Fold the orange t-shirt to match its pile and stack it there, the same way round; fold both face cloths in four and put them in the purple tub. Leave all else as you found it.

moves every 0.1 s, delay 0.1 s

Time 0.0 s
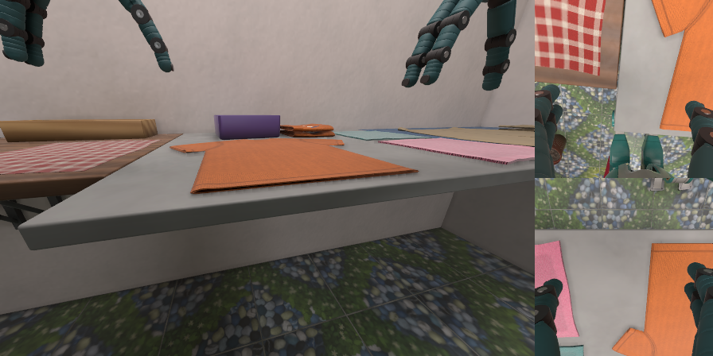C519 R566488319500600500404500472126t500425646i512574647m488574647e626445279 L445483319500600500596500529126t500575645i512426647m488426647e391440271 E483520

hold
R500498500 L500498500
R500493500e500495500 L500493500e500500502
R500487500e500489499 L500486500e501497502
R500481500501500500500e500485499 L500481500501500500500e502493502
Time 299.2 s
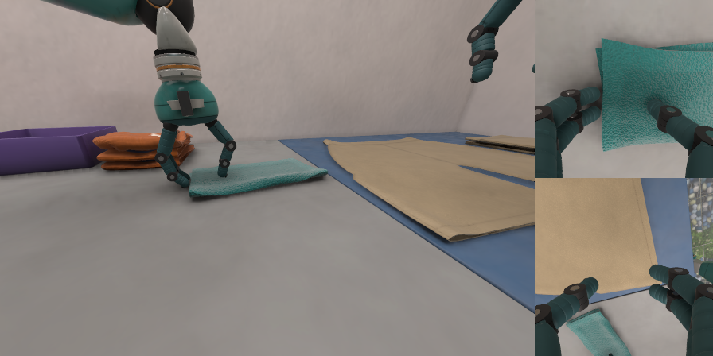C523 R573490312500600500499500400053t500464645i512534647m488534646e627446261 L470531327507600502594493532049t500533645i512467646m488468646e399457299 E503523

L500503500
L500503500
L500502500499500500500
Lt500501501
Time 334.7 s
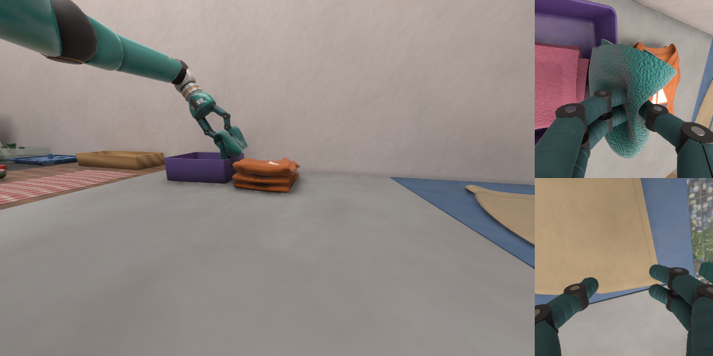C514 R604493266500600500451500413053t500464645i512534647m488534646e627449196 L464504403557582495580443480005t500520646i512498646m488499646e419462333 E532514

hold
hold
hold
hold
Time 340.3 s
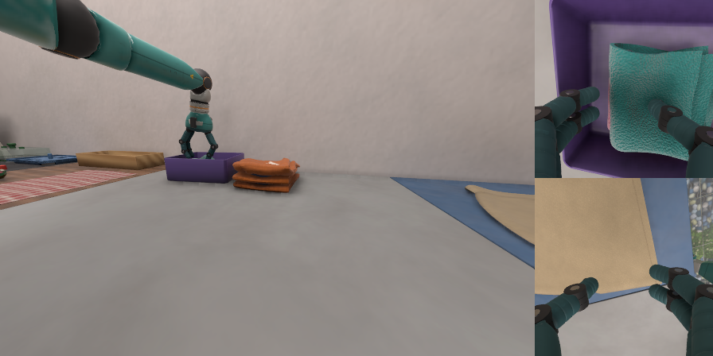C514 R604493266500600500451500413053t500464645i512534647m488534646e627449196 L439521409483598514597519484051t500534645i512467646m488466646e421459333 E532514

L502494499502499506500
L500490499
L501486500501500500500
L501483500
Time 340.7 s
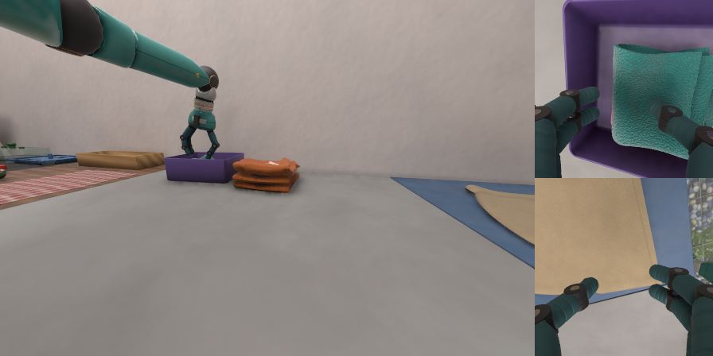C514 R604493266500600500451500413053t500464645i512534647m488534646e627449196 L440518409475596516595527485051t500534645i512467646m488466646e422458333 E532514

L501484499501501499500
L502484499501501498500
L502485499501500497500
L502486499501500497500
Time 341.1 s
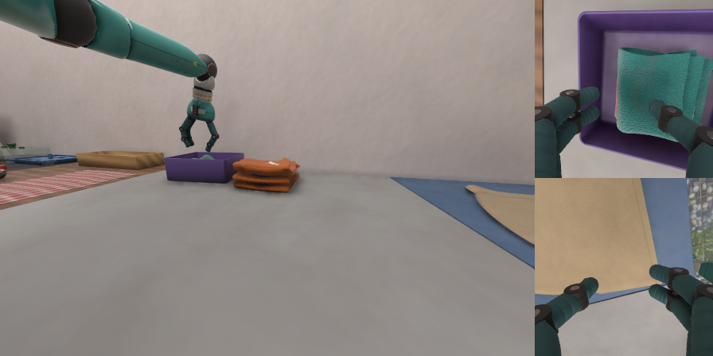C514 R604493266500600500451500413053t500464645i512534647m488534646e627449196 L440510409478596518596525485051t500534645i512467646m488466646e420455332 E532514

L502486499501501496500
L503486499501501495500
L503486499501500495500
L503487499501500496500
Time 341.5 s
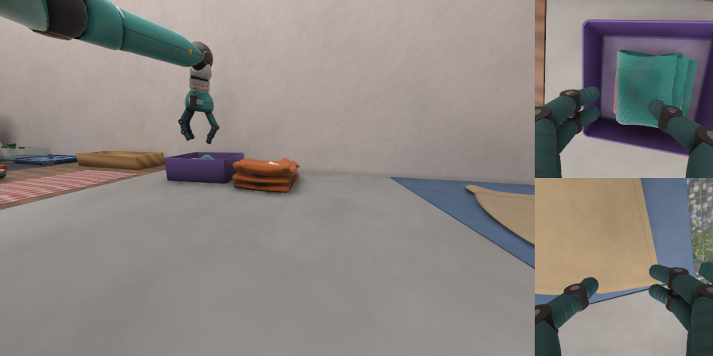C514 R604493266500600500451500413053t500464645i512534647m488534646e627449196 L442504409484597519597519484051t500534645i512467646m488466646e418453331 E532514

L503488498501501496500
L504488498501501495500
L504489498501501495500
L502493499
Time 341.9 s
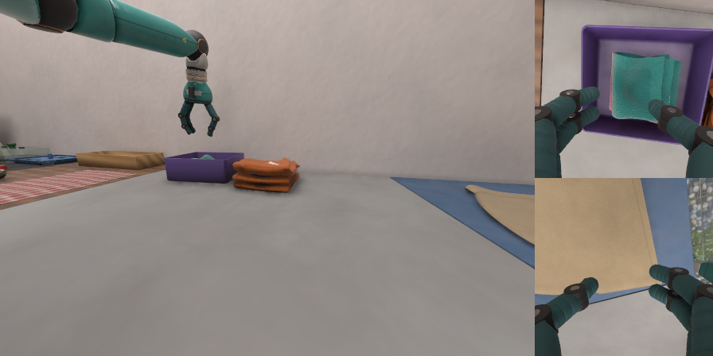C514 R604493266500600500451500413053t500464645i512534647m488534646e627449196 L443499408491597521598513484051t500534645i512467646m488466646e416451330 E532514

hold
hold
hold
hold
L501502501500500498500
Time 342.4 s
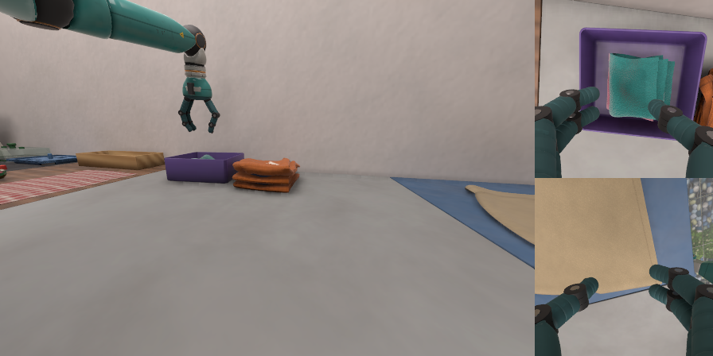C514 R604493266500600500451500413053t500464645i512534647m488534646e627449196 L444497408493597522598511483051t500534645i512467646m488466646e416451329 E532514

L501505502499501496500
L501507503499501495500
L501508504499501493500
L501510504499502492500
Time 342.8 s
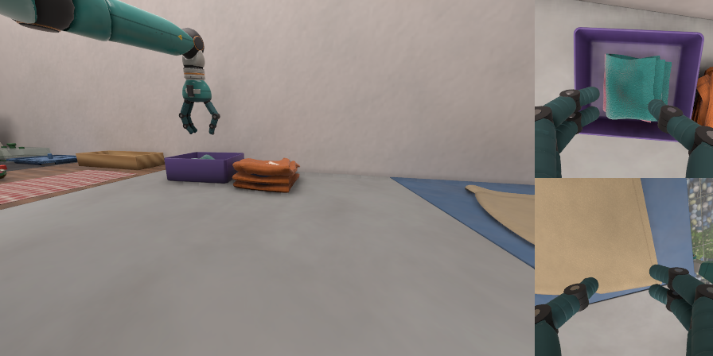C514 R604493266500600500451500413053t500464645i512534647m488534646e627449196 L444499408498598521598506483051t500534645i512467646m488466646e415452329 E532514

L501511504498502491500
L502511505498502491500
L502512505499502491500
L501512505499502491500
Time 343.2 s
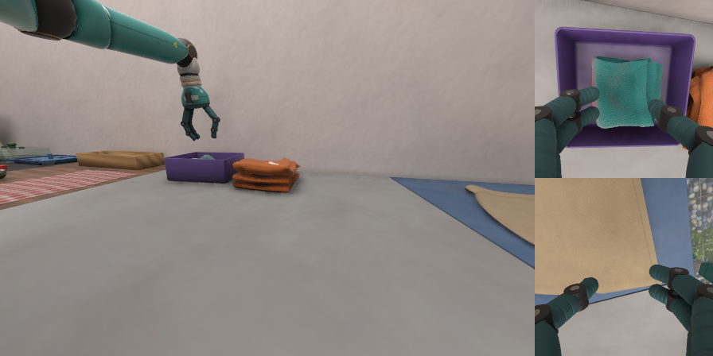C514 R604493266500600500451500413053t500464645i512534647m488534646e627449196 L445503410511598518598492480051t500534645i512467646m488466646e415454330 E532514

L501511505498502491500
L502510505499501491500
L501509504499501493500
L500507503499501494500
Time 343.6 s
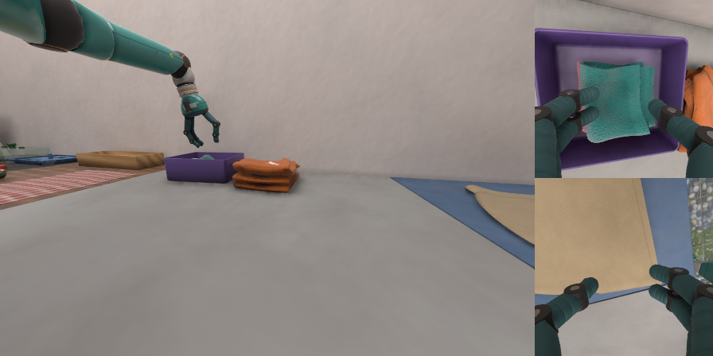C514 R604493266500600500451500413053t500464645i512534647m488534646e627449196 L447508412525596516595479478051t500534645i512467646m488466646e416458331 E532514

L501506502499501495500
hold
hold
hold
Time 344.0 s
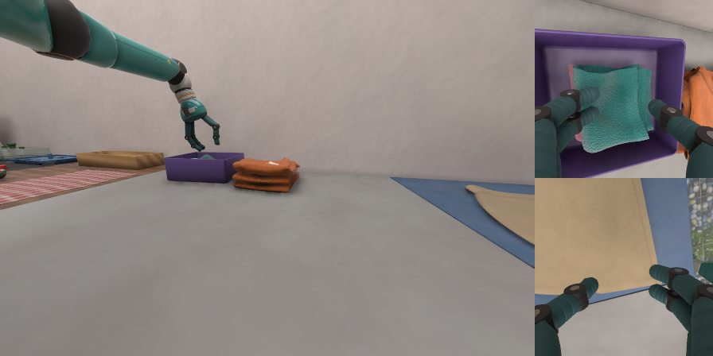C514 R604493266500600500451500413053t500464645i512534647m488534646e627449196 L447510413532594514593472476051t500534645i512467646m488466646e418460332 E532514

L500500500
hold
L500501501
L500502502499500500500
L500503503498500500500
L501504504
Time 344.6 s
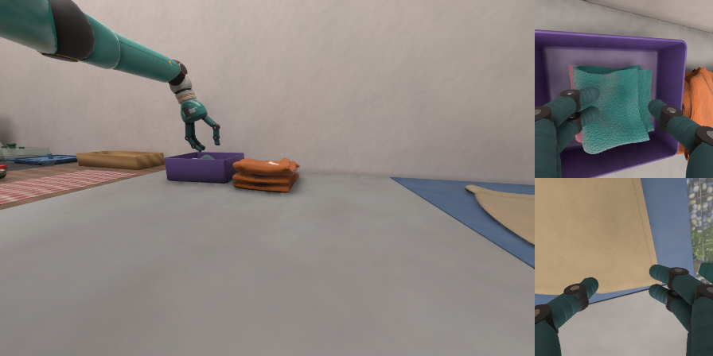C514 R604493266500600500451500413053t500464645i512534647m488534646e627449196 L447511414532594513593472477051t500534645i512467646m488466646e419461332 E532514

L501505505498500501500
L500506504
L501507504498500501500
L500507502497500501500
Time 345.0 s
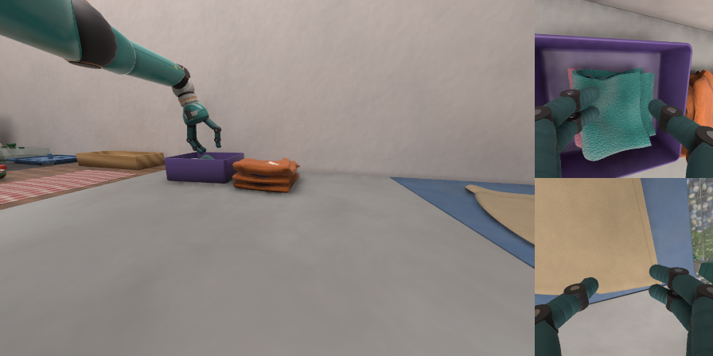C514 R604493266500600500451500413053t500464645i512534647m488534646e627449196 L447513416531595511593472478051t500534645i512467646m488466646e426462335 E532514

L501508501
L501509501499500500500
L502510500499500500500
L505510499
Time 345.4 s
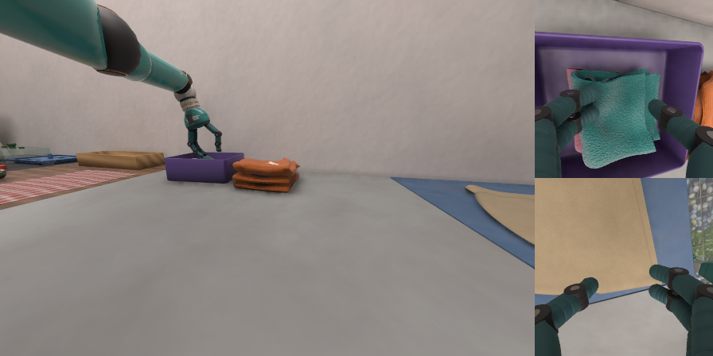C514 R604493266500600500451500413053t500464645i512534647m488534646e627449196 L447517416531595508593472478051t500534645i512467646m488466646e434465337 E532514

L505509499
L505507499
L507504499
L509503498
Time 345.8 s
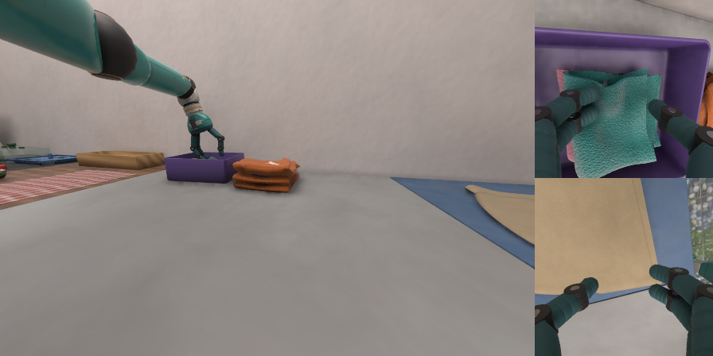C514 R604493266500600500451500413053t500464645i512534647m488534646e627449196 L450521416530595507594472478051t500534645i512467646m488466646e432466337 E532514

L508502498
L506501498m500501500
L505500499m500501501
L504500499
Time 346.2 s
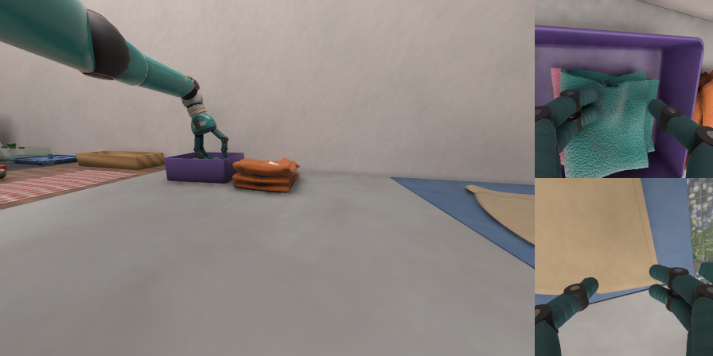C514 R604493266500600500451500413053t500464645i512534647m488534646e627449196 L453521415530595507594472478051t500534645i512467646m488466646e430466336 E532514

L503500499
hold
hold
Lm500501500
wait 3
L500496500t500505500i500494500m500496500
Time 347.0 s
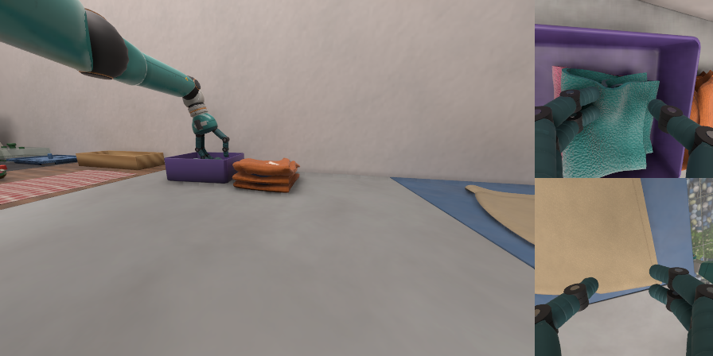C514 R604493266500600500451500413053t500464645i512534647m488534646e627449196 L454521415530595507594472478051t500534645i512467646m488467647e429466336 E532514

L501492500501500501500t500512500i500488500m500487499
L500488500m500485499
L499485499501500501500m500491500
L500483499502500502500m500497500
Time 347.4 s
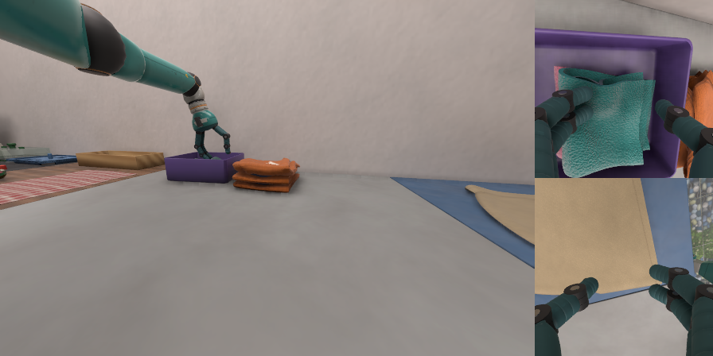C514 R604493266500600500451500413053t500464645i512534647m488534646e627449196 L454518415529595508594473478069t500544645i512458646m488457646e428464336 E532514

L500482498502500502500m500501500e491487495
L499482497502499503500e490484494
L498482496502499504500e490486494
L497482494503499504500
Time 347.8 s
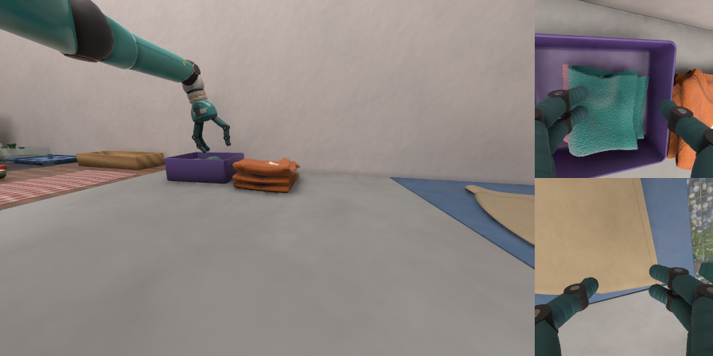C514 R604493266500600500451500413053t500464645i512534647m488534646e627449196 L454511414526596511595477478074t500546645i512455646m488454646e424459334 E532514

L496482493503499504500
L495483492502499504500
L495485492502499503500
L495488492502500503500
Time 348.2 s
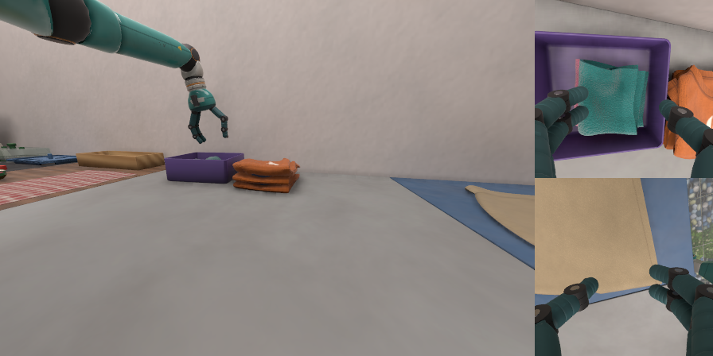C514 R604493266500600500451500413053t500464645i512534647m488534646e627449196 L452503411520597515596484479074t500546645i512455646m488454646e418454331 E532514

L494489492501500503500
L495491493501499502500
L497494494501499502500
L498497497
